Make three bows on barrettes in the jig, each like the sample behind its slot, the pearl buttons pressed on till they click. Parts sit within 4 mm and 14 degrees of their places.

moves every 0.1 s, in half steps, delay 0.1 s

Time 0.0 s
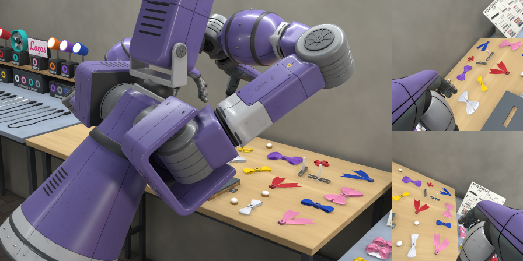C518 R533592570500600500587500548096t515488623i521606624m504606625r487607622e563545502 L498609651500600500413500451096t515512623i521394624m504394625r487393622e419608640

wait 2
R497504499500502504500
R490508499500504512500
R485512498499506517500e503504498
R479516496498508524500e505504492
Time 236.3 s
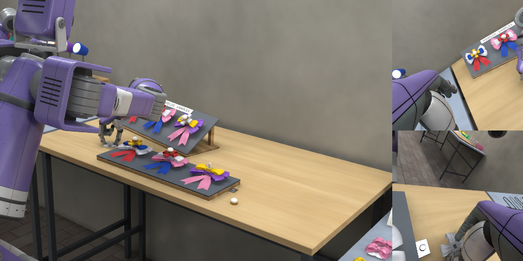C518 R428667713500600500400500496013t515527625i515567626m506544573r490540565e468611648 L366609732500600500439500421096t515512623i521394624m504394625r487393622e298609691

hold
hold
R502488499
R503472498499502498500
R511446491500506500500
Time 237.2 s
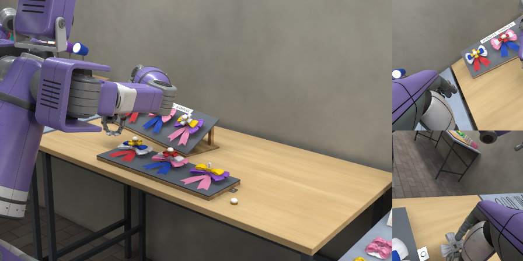C518 R434651708501600500400500507013t515527624i515567625m506544572r490540564e483603639 L366609732500600500439500421096t515512623i521394624m504394625r487393622e298609691

R587448431498542501500e591478399
R591464427498544501500e582482388
R595472424500544500500
R596480423498546501500
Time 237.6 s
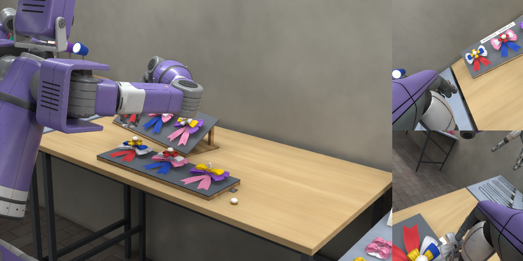C518 R451642696501600500406500534013t515527624i515567625m506544572r490540564e498600621 L366609732500600500439500421096t515512623i521394624m504394625r487393622e298609691

R598484422498546501500
R598492422498546501500e533484375
R596494423500546500500
R600496421500548500500
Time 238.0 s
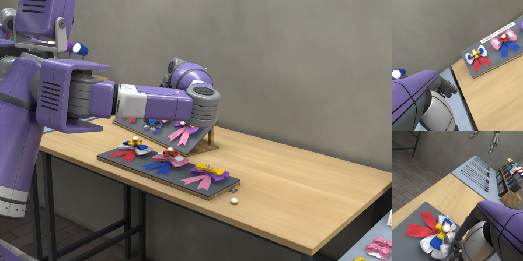C518 R474638677500600500426500567013t515527624i515567625m506544572r490540564e509597588 L366609732500600500439500421096t515512623i521394624m504394625r487393622e298609691

R598500422500546500500
R598502422498546501500
R597504425498546501500
R597506425500548500500
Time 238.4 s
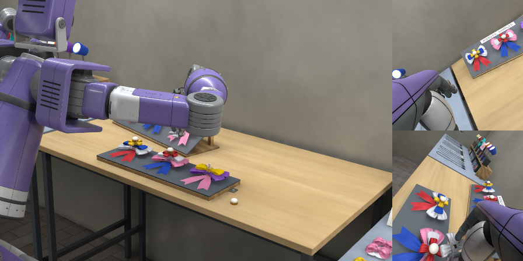C518 R492638662500600500449500586013t515527624i515567625m506544572r490540564e508595569 L366609732500600500439500421096t515512623i521394624m504394625r487393622e298609691

R595510424499546498500
R582514434499540498500
R563520450500530500500
R536526471500518500500
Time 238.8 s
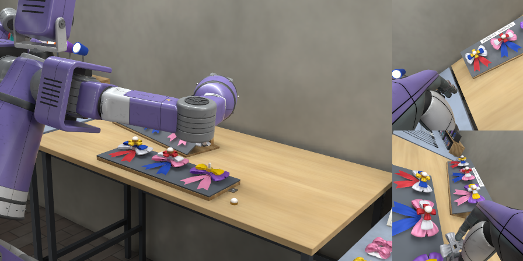C518 R512640647500600500480500598013t515527624i515567625m506544572r490540564e503593552 L366609732500600500439500421096t515512623i521394624m504394625r487393622e298609691

R516526488
R505516497
R500506500
hold
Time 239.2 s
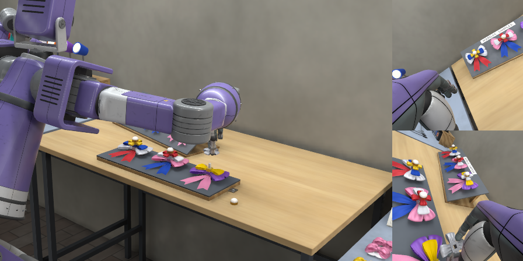C518 R517645643500600500488500599013t515527624i515567625m506544572r490540564e501593548 L366609732500600500439500421096t515512623i521394624m504394625r487393622e298609691

hold
R498506489
R496514477500502500500
R495518473
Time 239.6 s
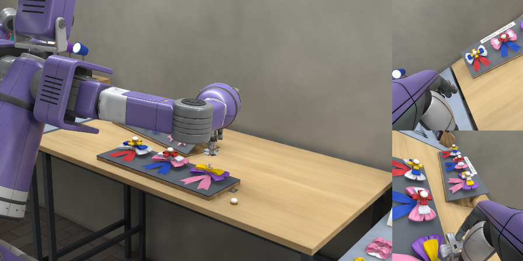C518 R517646641500600500488500599013t515527624i515567625m506544572r490540564e500592546 L366609732500600500439500421096t515512623i521394624m504394625r487393622e298609691

R496518477
R497516488
R500514496
R502510499
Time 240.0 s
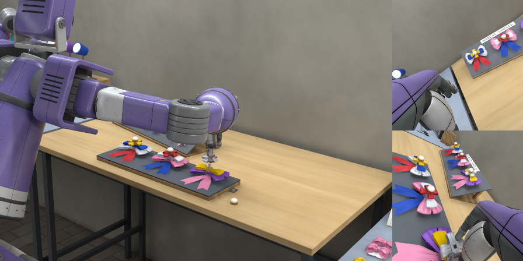C518 R516649637500600500489500599013t515527624i515567625m506544572r490540564e499592544 L366609732500600500439500421096t515512623i521394624m504394625r487393622e298609691

R500508500
R500510500
R500510500
R500506500
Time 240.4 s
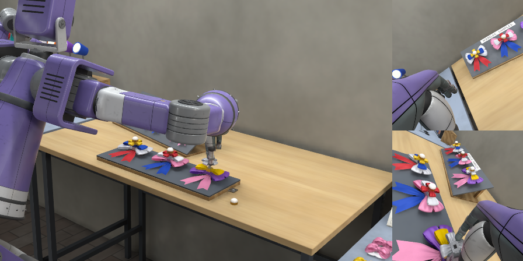C518 R516651637500600500489500599013t515527624i515567625m506544572r490540564e499592544 L366609732500600500439500421096t515512623i521394624m504394625r487393622e298609691

hold
hold
R500510500
R500518500t499501500
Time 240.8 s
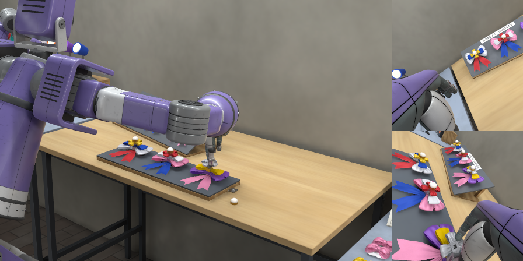C518 R516653637500600500489500599013t515527624i515567625m506544572r490540564e499592544 L366609732500600500439500421096t515512623i521394624m504394625r487393622e298609691

Rt500501500i500499500
R500504500t500499500i500501500
Rt500499500i500502500
Rt500498500i500503500
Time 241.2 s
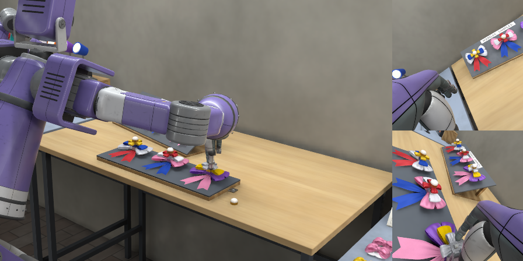C518 R516654637500600500489500599015t515526624i515567625m506544572r490540564e499593544 L366609732500600500439500421096t515512623i521394624m504394625r487393622e298609691

Rt500497500i500503500
Rt500494500i500506500
Rm500500501r500500501
Rt500496500r500500502
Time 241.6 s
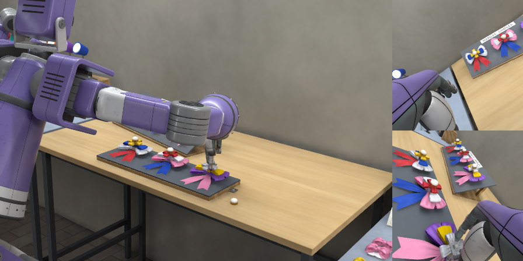C518 R516654637500600500489500599022t515521624i515573625m506544572r490540564e499593544 L366609732500600500439500421096t515512623i521394624m504394625r487393622e298609691

Rm500500502
hold
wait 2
R500488500t500504500i500497500
R500476500t501515497i501486497m500500498r500500498
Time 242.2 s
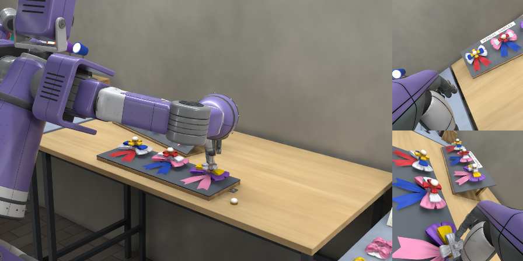C518 R516654637500600500489500599024t515520624i515574625m506544574r490540566e499593544 L366609732500600500439500421096t515512623i521394624m504394625r487393622e298609691

R504460495498498501500t500504499i500496499m500499500r500500501
R509450488499496503500t500498500i500501500m500500501r500500501
R518462475500494504500m500500501r500500501
R527482463500492507500t500496501
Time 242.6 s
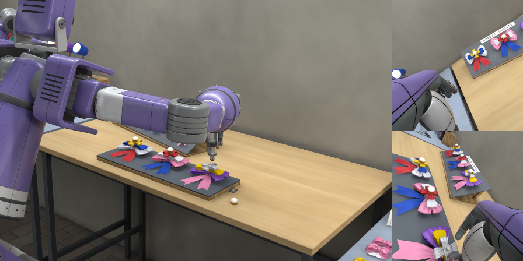C518 R518645635498600500486500599019t515523624i515570625m506543574r490540566e498591542 L366609732500600500439500421096t515512623i521394624m504394625r487393622e298609691

R538510447497488511500
R547532434497482514500
R555546425497480514500
R559550420495480515500
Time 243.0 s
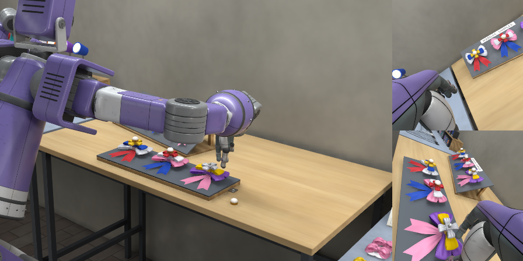C518 R527650621489599497475500597020t515522624i515571625m506544574r490540566e498591542 L366609732500600500439500421096t515512623i521394624m504394625r487393622e298609691

R552546427495482515500
R541538440496484512500e513512525
R529526459497490507500e511506522
R518514475497494502500
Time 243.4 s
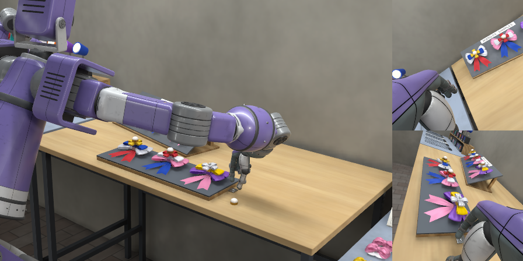C518 R535658609481598494465499594020t515522624i515571625m506544574r490540566e500594546 L366609732500600500439500421096t515512623i521394624m504394625r487393622e298609691

R507508489
hold
hold
R500500500
R499502498
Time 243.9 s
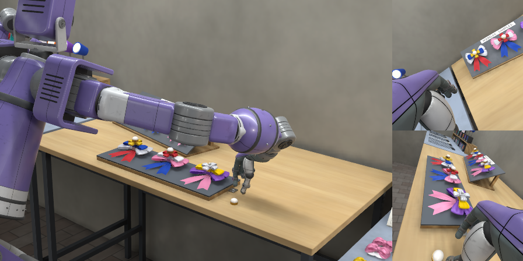C518 R537659606481598492463500593020t515522624i515571625m506544574r490540566e501594548 L366609732500600500439500421096t515512623i521394624m504394625r487393622e298609691

R495506491
R489512486
R484520481
R484526481
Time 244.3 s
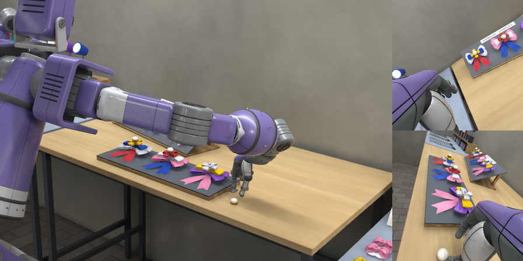C518 R535662604481598492463500593020t515522624i515571625m506544574r490540566e500594545 L366609732500600500439500421096t515512623i521394624m504394625r487393622e298609691

R490526487
R496524493
R498518497
R499514498
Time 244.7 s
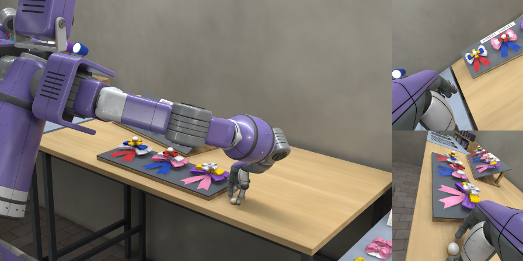C518 R533666602481598492463500593020t515522624i515571625m506544574r490540566e499594545 L366609732500600500439500421096t515512623i521394624m504394625r487393622e298609691

hold
hold
Rt500503500i500498500
Rt500506500i500496500
hold
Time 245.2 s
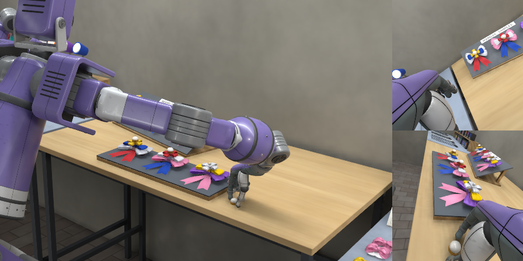C518 R533667602481598492463500593019t515523624i515570625m506543574r490540566e499595545 L366609732500600500439500421096t515512623i521394624m504394625r487393622e298609691

Rt500505500i500496500
Rt500504500i500496500
Rt500504500
Rt500504500i500496500
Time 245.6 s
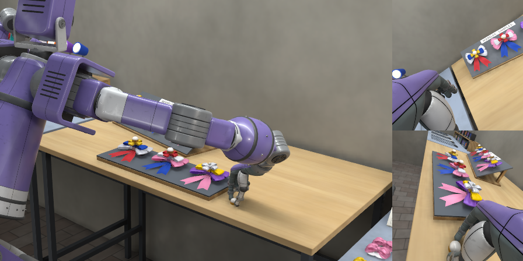C518 R533667602481598492463500593010t515529624i516566625m506543574r490540566e499595545 L366609732500600500439500421096t515512623i521394624m504394625r487393622e298609691

Rt500504500i500496500
Rt500502500i500498500
Rt500504499i500497499r500500499
Rt500507498i500494498m500500497r500500497
hold
Rt500507498i501493498m500500497r500500497
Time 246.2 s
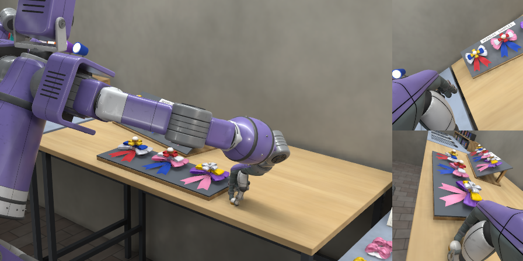C518 R533667602481598492463500593006t515532624i515563625m506544573r490540564e499595545 L366609732500600500439500421096t515512623i521394624m504394625r487393622e298609691

Rm500500497r500500497
Rm500500497
Rm500500497r500500497
hold
